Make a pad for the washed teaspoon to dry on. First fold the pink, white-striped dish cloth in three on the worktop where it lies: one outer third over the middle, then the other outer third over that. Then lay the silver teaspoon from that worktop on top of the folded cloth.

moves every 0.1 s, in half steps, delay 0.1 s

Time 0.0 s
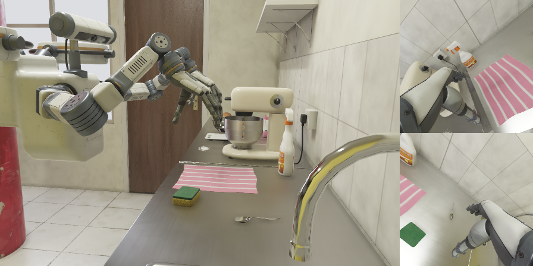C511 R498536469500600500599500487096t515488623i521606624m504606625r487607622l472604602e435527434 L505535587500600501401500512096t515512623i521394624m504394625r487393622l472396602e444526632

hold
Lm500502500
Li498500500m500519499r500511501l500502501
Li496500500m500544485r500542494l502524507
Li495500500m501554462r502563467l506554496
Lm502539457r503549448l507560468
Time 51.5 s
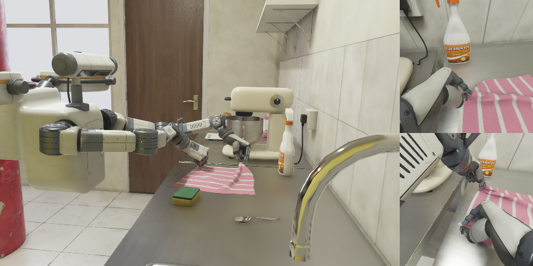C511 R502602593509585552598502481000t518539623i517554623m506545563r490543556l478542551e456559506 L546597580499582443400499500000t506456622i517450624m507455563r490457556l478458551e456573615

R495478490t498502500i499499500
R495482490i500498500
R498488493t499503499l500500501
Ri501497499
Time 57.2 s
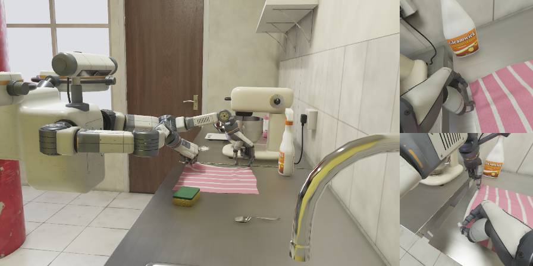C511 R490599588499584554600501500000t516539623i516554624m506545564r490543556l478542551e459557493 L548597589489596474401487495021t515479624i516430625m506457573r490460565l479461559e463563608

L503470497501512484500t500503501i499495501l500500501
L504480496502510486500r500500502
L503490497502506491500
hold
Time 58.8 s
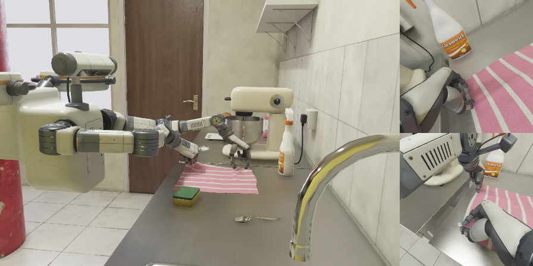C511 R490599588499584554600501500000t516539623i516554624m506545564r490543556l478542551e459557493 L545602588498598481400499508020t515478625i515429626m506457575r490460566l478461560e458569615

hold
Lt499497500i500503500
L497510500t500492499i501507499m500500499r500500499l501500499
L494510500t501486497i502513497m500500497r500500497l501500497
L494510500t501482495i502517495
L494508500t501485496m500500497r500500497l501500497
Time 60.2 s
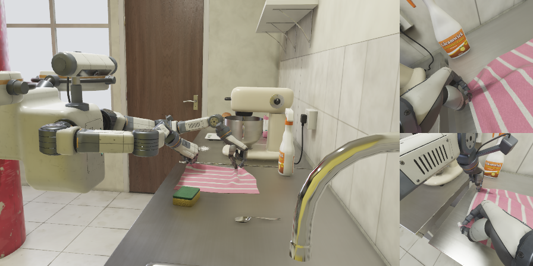C511 R490599588499584554600501500000t516540623i516555624m506545564r490543556l478542551e459557493 L542603588498598481400499508000t516461622i517446623m506457564r490459557l478459552e456570617

L499506501l500499499
Li501509497m500499499r499499499
Lm500499499r499498499
Lt500489497i501510497
Lt501489496
Li502510496
Lt501488496i502511496
hold
L499504501
R500496500 L499494499
R500494500 L500482494t501487495i502512495
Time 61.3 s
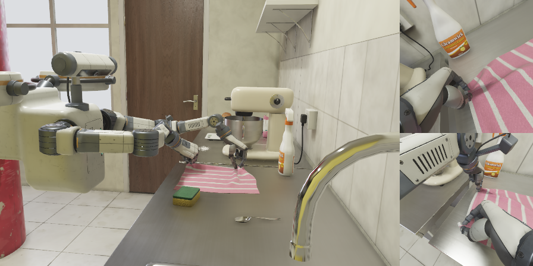C511 R490599588499584554600501500000t516540623i516555624m506545564r490543556l478542551e459557493 L542602588497598481400499508000t516461623i517446624m507455563r490457556l478458551e456570618

R500488497 L501470490
R500484492 L499466486503500500500
R499474477 L499458475507500498500
R496464462503500500500 L498452463510500498500
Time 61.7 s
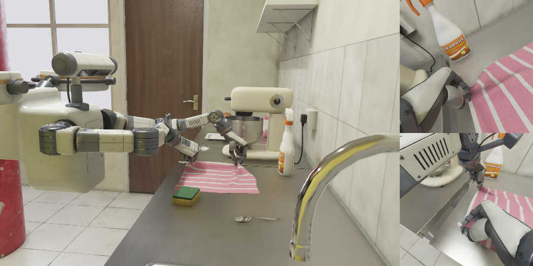C511 R490596586499584554600501500000t516540623i516555624m506545564r490543556l478542551e459555491 L542596586497598483400499508000t516461623i517446624m507455563r490457556l478458551e458567616

R494464452503502500500 L499456451513500501500
R494474444503502500500 L498468439516500501500
R495488442 L495486434517498499500
R495502439501500501500 L495502431515498498500
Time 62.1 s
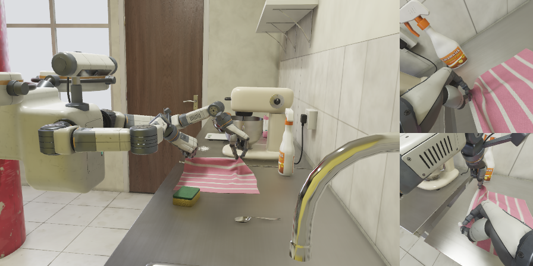C511 R489589575500583556600501499000t516540623i516555624m506545564r490543556l478542551e459552479 L542588575498600493400498508000t516461623i517446624m507455563r490457556l478458551e462563609

R495518442501502501500 L495518434515500498500
R495530445503502500500 L495528437514500499500
R496538453 L494538447511500499500e512506468
R498540463501500501500 L496542459508500500500
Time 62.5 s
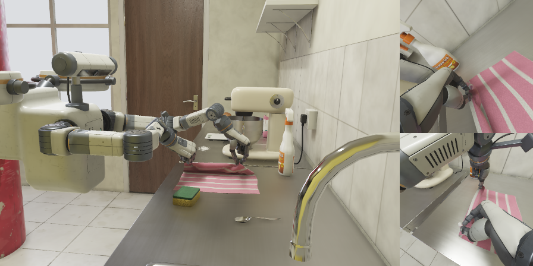C511 R488594563501582557600501498000t516540623i516555624m506545564r490543556l478542551e457556467 L540592561499600504400498507000t516461623i517446624m507455563r490457556l478458551e466564601

R497538479 L499538475506500500500
R499532489 L499532486
R500518497 L500518494
R501506499
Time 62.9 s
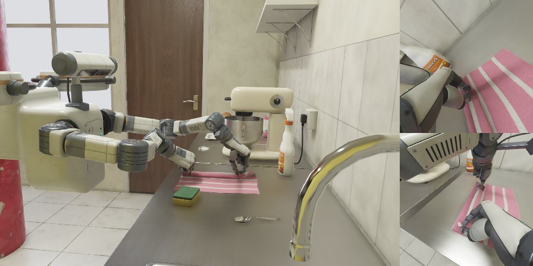C511 R487601559500582558600502498000t516540623i516555624m506545564r490543556l478542551e455560464 L540600556499600508400498506000t516461623i517446624m507455563r490457556l478458551e466567599

L499500501
hold
hold
hold
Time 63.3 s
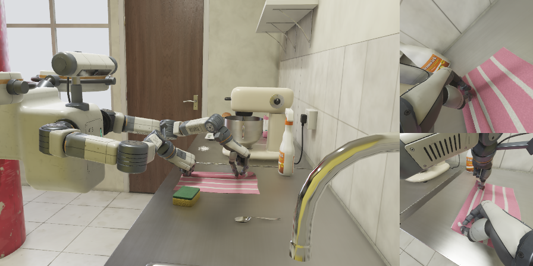C511 R487601559500582558600502498000t516540623i516555624m506545564r490543556l478542551e455560463 L540600556499600508400499506000t516461623i517446624m507455563r490457556l478458551e466567599

Rt499501499i500498499m500500502r500499502l501500501 Lt500492497i501507497m500500502r500501502l500501501
Rt499496500i499503500m500497504r501497504l501497503 Lt499501500i499499500m500501504r500502506l500501503
Rt499493501i499506501m500499505r500499506l501498506 Lt499507501i499494502m500501509r500501506l501503506
Rt500493501i499506501m500500504r500499504l500499504 Lt499508501i499493502m500501505r500501507l501502507
Rm500500503l500500502 Lr500501505
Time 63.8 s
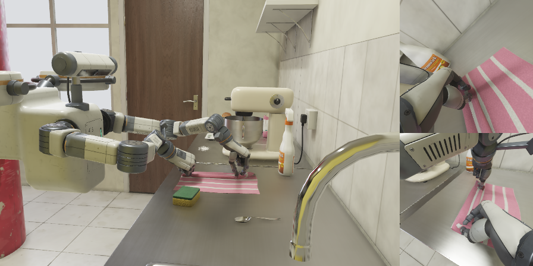C511 R487601559500582558600502498001t515535624i516559625m506543569r490541562l479539556e455560464 L540600556499600508400499506000t515464624i516442625m507456569r490459562l478461556e466567599

R499498501m500500502r500500502l500500502 L501498501m500500502
R499492510m500500502r500500502 L508492509t500500501
R498486520m500500502r500500502 L511486518m500500502r500500501
R498490523m500500502r500500502l501500501 L511490523503500500500t500499500m500500502
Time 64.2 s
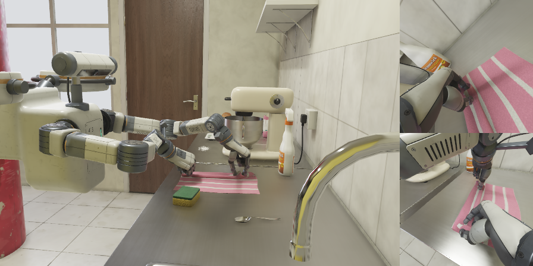C511 R487600560500582558600502498005t515532624i515562625m506543572r490541564l478539558e456560466 L541599558499600508400499506007t515468625i516438626m507456572r490460566l479461559e466566599

R498498520m500500502l501500501 L510498519
R498510509m500501502r500499501 L507512507500500500500m500500502
R498520496 L504518496497500500500
R496514480499500499500 L505514480496500499500
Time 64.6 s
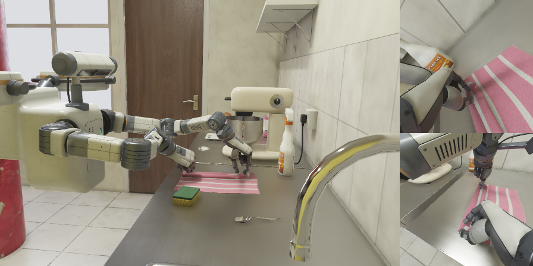C511 R487601563500582558600501498006t515532624i515562625m506543574r490540566l479539559e456561468 L543600561499600508400498506006t515468624i516438626m507457574r490460566l479461559e466566599

R494504468497500500500 L508504467494500500500
R494500462497500500500 L508500461494500500500
R494500462497500500500 L508498461494500500500
R494500465497500500500t500502499i500497499 L508500464494498500500
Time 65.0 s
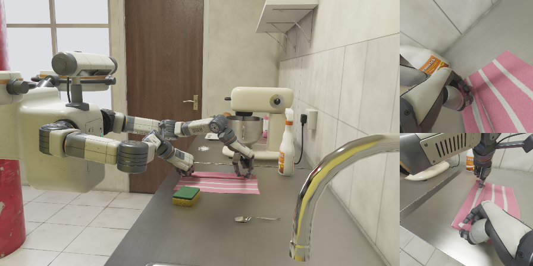C511 R486602556500583556600501498006t515532624i515562625m506544574r490540566l479539559e454560461 L544601554499600504400498506006t515468624i516438626m507457574r490460566l479461559e468566593

R494500465496500502500t500507498i501493498m500500497r500501498l500500498 L508500464493500499500
R492500461496500502500t501510497i502490497r500500497 L508498461493500499500
R493498459496500499500t501510497i502490497m500500497r500500497l501500497 L508498458492500500500
R493496459496500499500t500493502i499507502m500500502r500500502l500500502 L508498458492500500500
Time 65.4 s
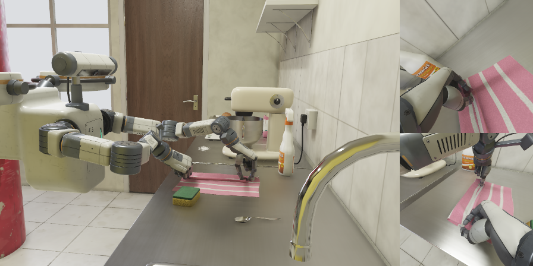C511 R484602548500584554600502498000t516540622i517553623m506544572r490540564l479539557e451559454 L546600545499600499400499506006t515468624i516438626m507457574r490460566l479461559e469566587

R494494462t499485503i498515503r500500502l500500502 L508494461493500502500t500506500i499495500
R494478468497500500500t499482502i498518502r500500502 L505476467t500511500i499489500
R496460475497500500500r500500501l500500501 L503458473499500499500
R499454477492500500500t500494500 L500456476496500499500
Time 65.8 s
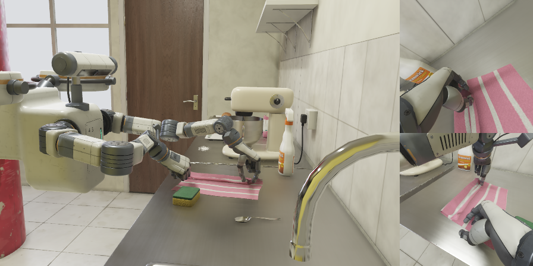C511 R483598540500585552600501497016t515525624i515569625m507544574r490540565l479539559e447555448 L547597537498600495400498506017t515475624i515431626m507456574r490460566l479461559e470562580

R504460474483500501500i500502500 L499462475493500499500
R507474474475500501500 L497476473492500500500
R508486473469500502500 L495486469489500501500
R508492473463500502500 L494494468486500501500
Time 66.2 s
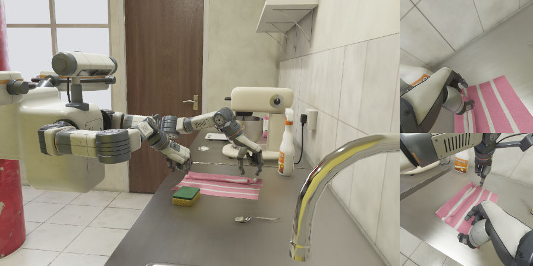C511 R484591534500592539600501497022t515521624i515572625m507544574r490540566l478539560e447546449 L547590531498599490400498506022t515479624i515427626m507456574r490460566l479461559e470560577

R508492470463500502500 L495496466486500501500
R508492470465500501500 L497496465486500501500e500498492
R508494470465502501500 L495496466486500501500
R507498477470502500500 L496496475489500501500
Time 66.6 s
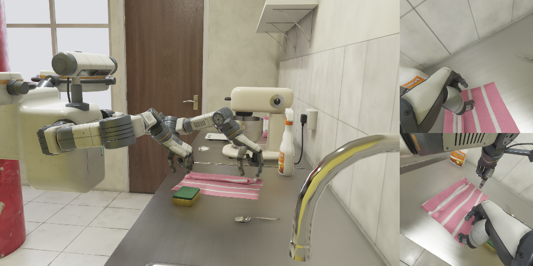C511 R485590527499599514600502496022t515521624i515572625m507544574r490540566l478539560e449539454 L546589523497598479400499507022t515479624i515427626m507456574r490460566l479461559e470560575

R505498483479500500500 L496498480492502500500
R504498490489500501500 L498500487
R500500497
hold
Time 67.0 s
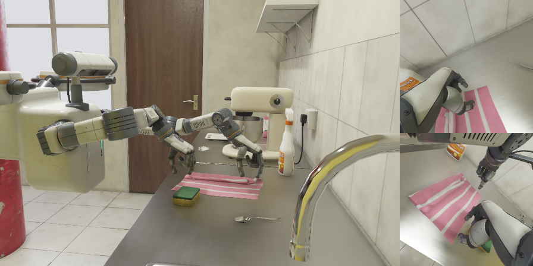C511 R486589523498600500600502496022t515521624i515572625m507544574r490540566l478539560e450536456 L545588519497597474400499507022t515479624i515427626m507456574r490460566l479461559e470561575

hold
R508502515507502498500t500501500 L495502517499502501500t500494500i500507500
R519506533517506496500t500506499i500495499r500500499l501500499 L491504535497504500500
R527510551525510496500t500503500i500498500r499500500l501500500 L486508552497508500500t500495500i500507500
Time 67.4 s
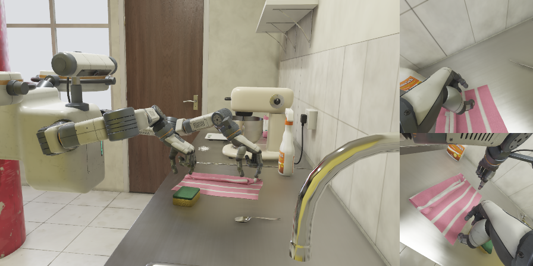C511 R488590526500600506600501494020t515523624i515571625m507544574r490540566l479539559e451538458 L544589523497596473400499509015t515474624i515432626m507457574r490460566l479461559e470562579

R533510559531512495500t500505499i500495499m500500499r500500499l500500499 L481512563496510502500t500496500i500506500
R536510564534512495500t500498501i500501501m499500500r500500501l500500501 L478512566495512503500t500496500
R535512566535512494500t500504499i500495499m500500499r500500499l500500499 L480510568496512502500t500496500i500503499
R535512566537514495500t500498501i500501501m500500501r500500501l500500501 L480510568494512500500t501496499i501506498m499500499r500500499
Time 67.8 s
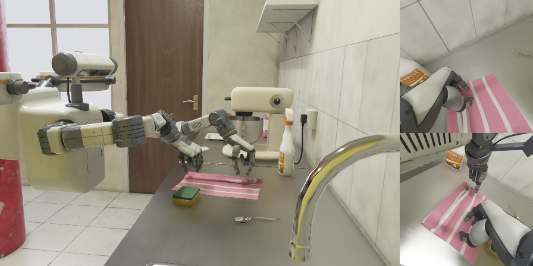C511 R496592541505596529599500485016t515525624i515569625m506544573r490540566l479539559e455544463 L540591537494595471401499517008t515470624i515438626m507457574r490460566l479461559e467568594

R535512566537514495500 L480512568494510500500t500498500i500501500m499500500r501500500
R532514560534512492500 L482514562496510502500i500499500r501500500
R527518551529512494500 L485516553496510502500r500500501e479510545
R519524536520508496500 L489522536i500499500r499500500e482510532
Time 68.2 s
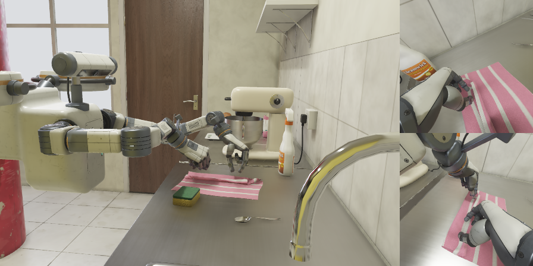C511 R503595555512585551597501475018t515524625i515570626m506544574r490540567l478539560e457553470 L536594550491594468403499525005t515468624i516440625m506456574r491460566l479461559e462572606

R510530519510504498500 L493528520499504501500e486512519
R505534507 L496534507
R501534501 L497534503
R496524502500498500500 L497526503500498500500
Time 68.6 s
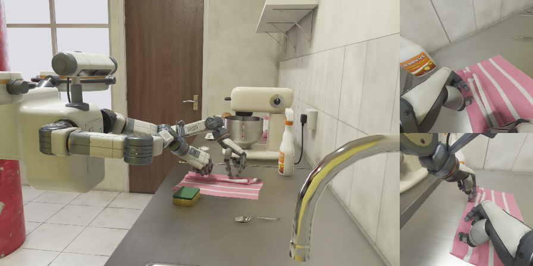C511 R504602558514583554597501474018t515523625i515570626m506544574r490540567l478539560e458558472 L534601553490594467404499526005t515468624i516439625m506456574r490460566l479461559e460575608

R493514505 L493514507
R486506509500496500500 L487504515500496500500
R480504514499494501500 L481504521501494501500
R477504517499492501500i499500499 L479504524501492501500t500501500
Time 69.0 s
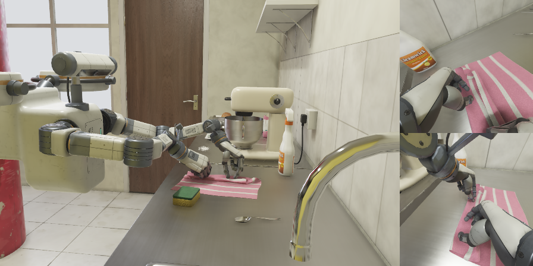C511 R502603559512583555597501477018t515524625i516570626m506544574r490540567l478539560e458559472 L532602555491594467403499523004t516467624i516439625m506456574r490460566l479461559e457577612

R478504518499492501500 L479502524500494500500t499502500
R478504518500494500500 L482502524500494500500
R480504517500494500500 L483502519
L489502512499498501500t499502500
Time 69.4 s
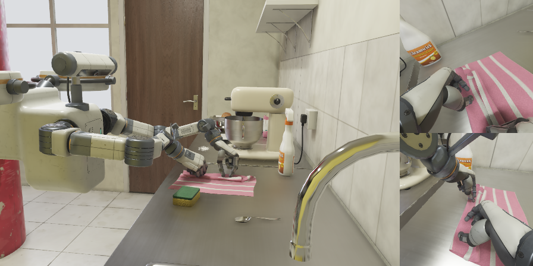C511 R498603563510583555598501481017t516525625i515570625m506544574r490540567l478539560e458559474 L528602560493594467402499519005t516467624i516439625m506456574r490460566l479461559e453577617

R495504503t499499499
L500502500t498502501
Rt499498500 Lt498502501i499499500
Rt499500500r500500499
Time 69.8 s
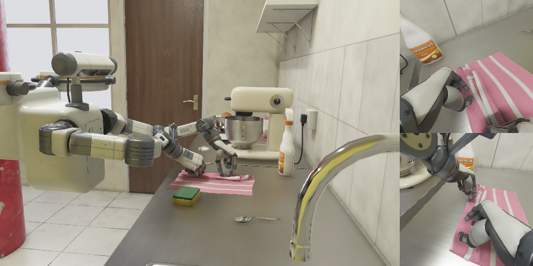C511 R497603563510583555598501482018t515524624i515570625m506544574r490540567l478539560e458559474 L527602561493594466402499518005t515468624i515439625m506456574r490460566l479461559e453577618

R500506500t500506499i501494499m500500499r500500498l501500498 L504498493
Rt501512498i502489498m500500497r500500497l501500497 L507496483497500500500
R500506500t501514497i502487497r500500497 L510496477493500502500
Rt500509498i501492498m500500497r500500497l501500497 L513498479490498502500t500499500
Rt499502500i499499500m500500497r500500497 L511498478489498501500t501499499
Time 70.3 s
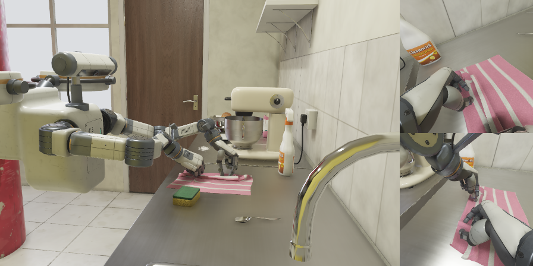C511 R497604563509583555598501482001t517535622i517559623m506544571r490540563l479539557e458560474 L529602557491593463402498518007t514469625i515439625m506456575r490460566l479461559e455578615

Rt499495502i499505502m500500497r500500497l500500498 L511500478489500501500
Ri499505502m500500497r500501498l500501498 L511502478487500502500t501499500
Rt498496502i499503502 L511502478489500503500
Ri499503501m500500499l500501500 L513502479490500502500t500498500i500502500
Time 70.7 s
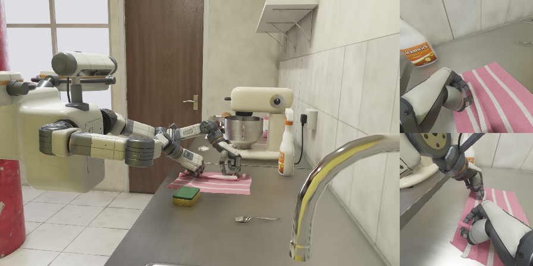C511 R497604563509583555598501482003t517534623i516560624m507544568r490540560l479540554e458559474 L531602552490589455402498518006t515468624i515439625m506456575r490460566l479461559e456579612

Rm500500502r500501501l500500501 L514500478t501493498i501507498m500500497r500500498l500499498
Rm500500503r500500502l500499502 L516500479497500500500t500501500i500499500m501500500r501500500l500500501
Rm500500503r500500503l500499502 L516500479500500500500m500500501r500500501l500500501
Rm500500502l500499502 L517500481501500499500r500500501
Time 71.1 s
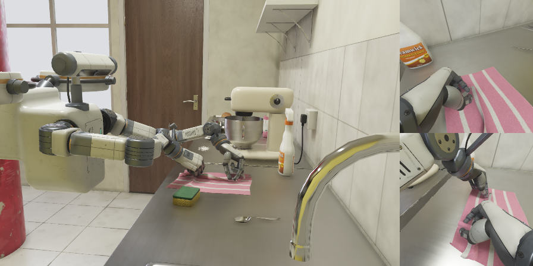C511 R497604563509583555598501482004t516534624i516562624m507544569r490541561l479540556e458559474 L534602547489587452402498518002t515466624i516441625m506456574r490460565l478461559e459579607

Rt499498501m500500502r500500502 L517500481504500498500
Rl501500501 L519500482
Rl501500501 L520500483503500500500
Rm500500501r500500501 L522500485504498498500
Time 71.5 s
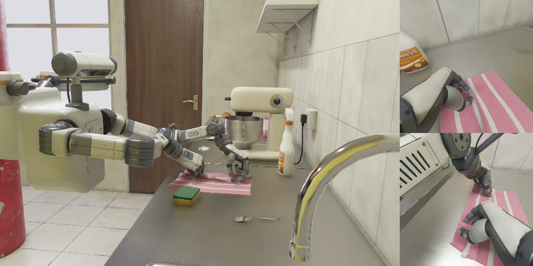C511 R497604563509583555598501482004t517534624i516562624m507544572r490541564l479539557e458559474 L538602543490588454402498519006t515468624i516439625m506456575r490460566l478461560e462577602

Rl500500501 L523500486508500497500
Rt498497500 L525500487510500498500
L523500489510500498500
L523500489510500498500
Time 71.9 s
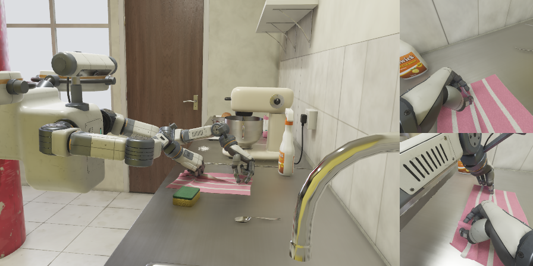C511 R497604563509583555598501482004t516534624i516562624m507544572r490541565l479539558e458559474 L543602540491591459402498518006t515468624i516439625m506456575r490460566l478461560e465574595

Rm499500501 L525500490510500498500
L523498489508500497500
Rm500500501 L521500492508498497500
L512500495
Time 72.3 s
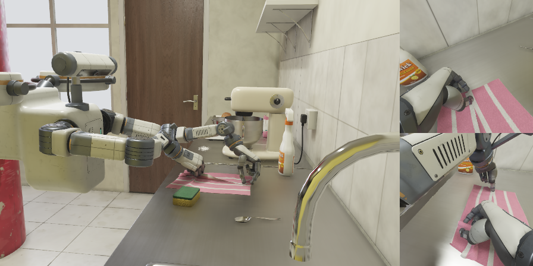C511 R497604563510583555598501482005t516533624i516562624m506543573r490541565l479539558e458559474 L548602538492593465402499519006t515468624i516439625m506456575r490460566l478461560e468570588

Rt499498501
hold
hold
Rt498497501i499502501r500500501 L493494507t500503500i499496500
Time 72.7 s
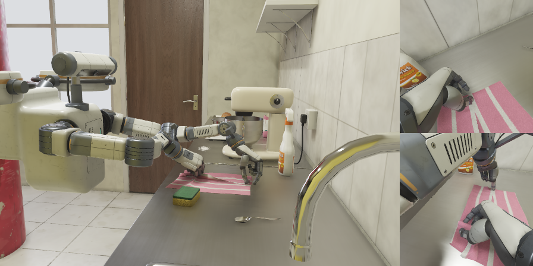C511 R497604563509583555598501482004t516533624i516562624m507543573r490541565l479539558e458559474 L549602538493594467402499518006t515468624i516439625m506456575r490460566l478461560e468569587

Rt498493500i499505501l500500501 L484488515
Rt498490501i499508501m500500501 L477490523497502500500
Rt499490501i500509501 L475496526495502503500
Rt499491500i500509500 L473500527492500503500
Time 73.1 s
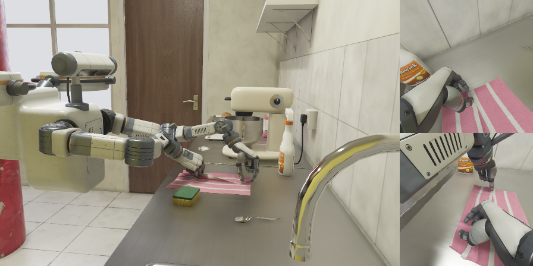C511 R497604563510583556598501482013t516527624i516567625m507543574r490541566l479539559e458559474 L544600542492593465402499518010t515471624i515436625m506456575r490460566l478461560e466572595

Rt498492500i499508500 L476502527493500502500
L480506522496500502500e484510536
Rt498495500i499505501 L484510515496500502500e488506529
L491514510
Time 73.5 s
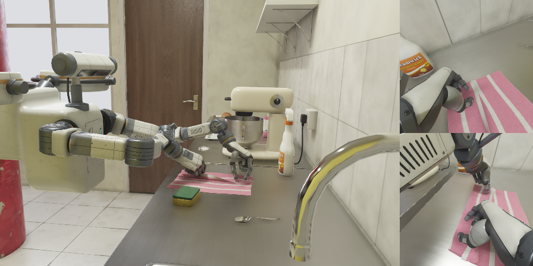C511 R497604564509583556598501482021t516522624i515571625m507543574r490541566l479539559e458560474 L540601547492592461402499518011t515471624i515436625m506456575r490460566l478461560e463575603

Rt498499500i499504501 L495514506
R501500493t499507500i500497500m500500499l500500499 L499510501
R501496487t500513498i501490498m500500497r500500497l501500497
R500494482t501516497i501486497
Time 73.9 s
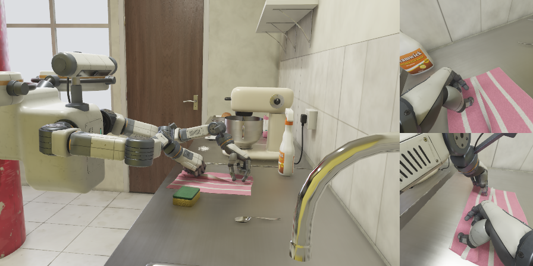C511 R497603562509583555598501482014t515527624i516568625m507543573r490541565l479539558e458559473 L539602547492592461402499518011t515471624i515436625m506456575r490460566l478461560e462576604

R497496479t500506499i500495499m500500497r500500497l501501497
R496498475t500490502i499509502m500500502r500500502l500500502
R494500473t499487502
R494500473l500500502
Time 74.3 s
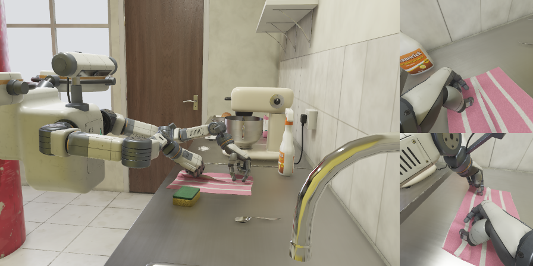C511 R496603557509583555598501482016t515525624i515570625m507543573r491540565l479539558e457559468 L539602547491592461402499518011t515471624i515436625m506456575r490460566l478461560e462576604

R491500474m500500501r499500502l500500502
R487500478499500501500l500500501 Li500499501
R485500478496500502500
R482500481
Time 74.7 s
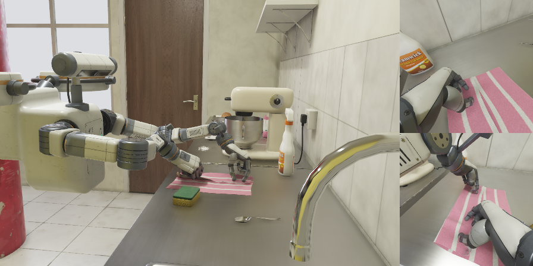C511 R493603552509583554598501482021t515522624i515571625m507543574r490540566l479539560e455558463 L539602547491592461402499518010t515471624i515436626m506456575r490460566l478461560e462576604

R479500484497500500500
R477500487496500502500
R477500490493500502500
R475502492493500502500
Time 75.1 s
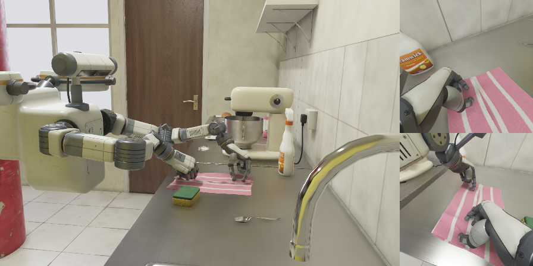C511 R488603549508585552598501482021t515522624i515571625m507543574r490540566l479539560e454557461 L539602547492592461402499518010t515471624i515436626m506456575r490460566l478461560e462576604

R474502496493500502500
R476500497493500502500 Lt499500500i499498500
R477500498493500502500
R487500499494500500500
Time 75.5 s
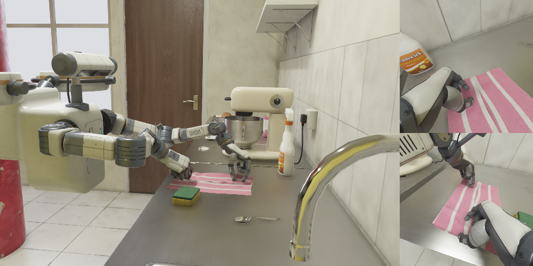C511 R483603548508588547598501482021t515522624i515571625m507543574r490540566l479539560e455556462 L539602547492592461402499518011t515471624i515436625m506456575r490460566l478461560e462576604

hold
R500500500
hold
R500498500 L501500501
R500484500 L501488501
R500470500i500499500 L500472497t499506500i499492499
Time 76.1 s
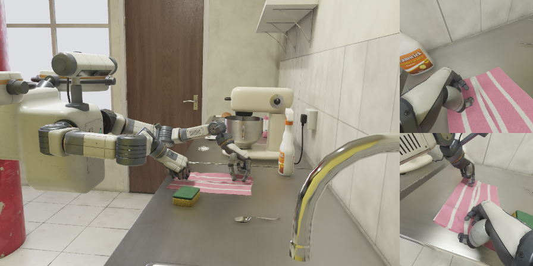C511 R482602548508588546598501482021t515522624i515571625m507543574r490540566l479539560e455554462 L539602548491592461402498518011t515471624i515435626m506456575r490460566l478461560e462575604

R500464492493498502500t500505500i500495499m500500499r500500499l500500499 L498460485t500506500i500493499
R497466479486498504500t501500500i500499500m499500500l501500500 L498462469503500500500i500496500
R497476465478498504500t500500501r501500500 L497474446507500498500t501502500
R493486456471498506500t500499500i500502500m500500501 L496486429510500498500
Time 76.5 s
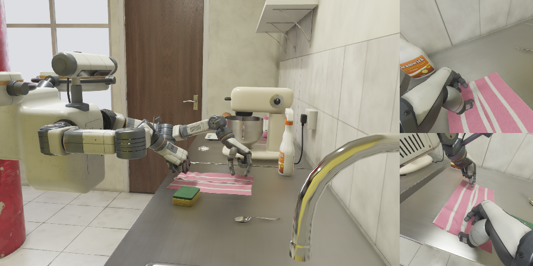C511 R482595544506591540598501482018t515523624i515569625m506543573r490540566l479539559e454548461 L539595543492592462402498518020t514477624i515429625m506456575r490460566l478461560e465572599

R494490452466496505500 L495490421511500497500
R494492452466496505500 L494490422510500498500
R494492452466498505500r499500500 L493490424510500498500
R495492455469498505500 L496490429510498498500
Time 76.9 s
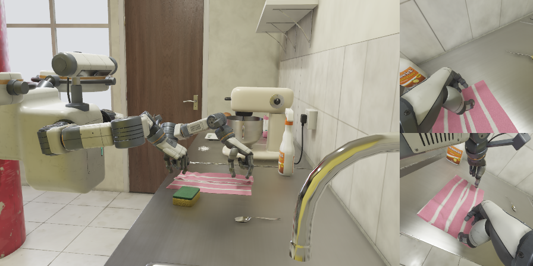C511 R480593533502599517599501484019t515523624i515571625m506543574r491540566l479539560e453540461 L538592527493595470402499518020t515477624i515429625m506456574r490460566l478461560e469568587

R495494466476498506500 L497492446508498500500
R499498477483498504500 L498494463506500500500
R499500489 L500498482
L500500494
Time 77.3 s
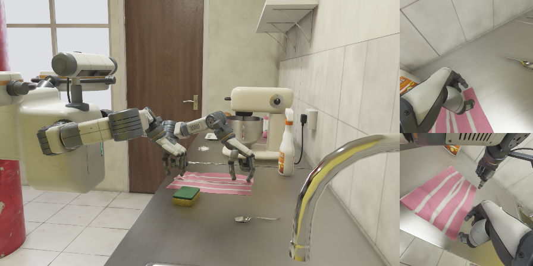C511 R480592526498600501599502486019t515523624i515571625m506543574r490540566l479539560e452537461 L537591516494597475402498517020t515477624i515429625m506456574r490460566l478461560e470565578

hold
hold
R499514501 L500512500
R499526501 L501526499
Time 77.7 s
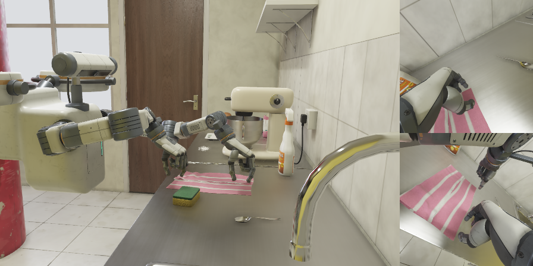C511 R479592525499600501599501486019t515523624i515571625m506543574r490540566l479539560e452538461 L537591516494597475402498517020t515477624i515429625m506456574r490460566l478461560e470566579

R500534500 L501534499
R500534500 L500534500
R500532500 L500530500
R500528500 L500526500
